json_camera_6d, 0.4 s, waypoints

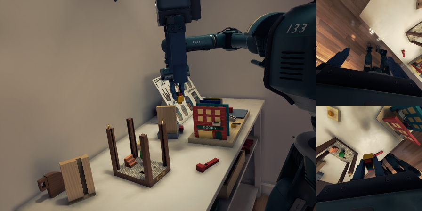R 83 -40 1080, 16 98 13, 93 -19 30, 25. L 32 -63 450, 11 95 28, -2 -28 96, 110. Base. Camera 540, -11 -95 -28
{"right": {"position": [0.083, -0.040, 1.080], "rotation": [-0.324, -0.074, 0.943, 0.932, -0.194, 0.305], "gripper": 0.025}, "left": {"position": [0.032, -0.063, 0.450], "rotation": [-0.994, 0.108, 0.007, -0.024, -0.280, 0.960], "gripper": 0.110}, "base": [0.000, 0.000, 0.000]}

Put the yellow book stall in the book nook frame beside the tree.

{"right": {"position": [-0.022, -0.002, 0.983], "rotation": [-0.626, 0.005, 0.780, 0.753, -0.259, 0.605], "gripper": 0.000}, "left": {"position": [0.032, -0.062, 0.450], "rotation": [-0.994, 0.108, 0.007, -0.024, -0.281, 0.959], "gripper": 0.110}, "base": [0.000, 0.000, 0.000]}
